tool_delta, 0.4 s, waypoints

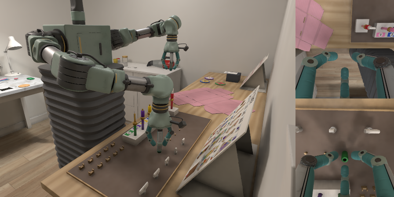R 45 429 624, 0 100 0, -88 0 -47, 31, tips 0 -24 146, 21 12 147, -20 12 147. L 134 216 1093, -1 100 0, -5 0 -100, 35, tips 0 26 146, 22 -13 147, -22 -13 146. Base. Camera 1274, 0 35 94, 100 0 0

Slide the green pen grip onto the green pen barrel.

R501500513500500500487t500506500i494496500m506496500 L500500500500500500501t500500500i499500500m500500500
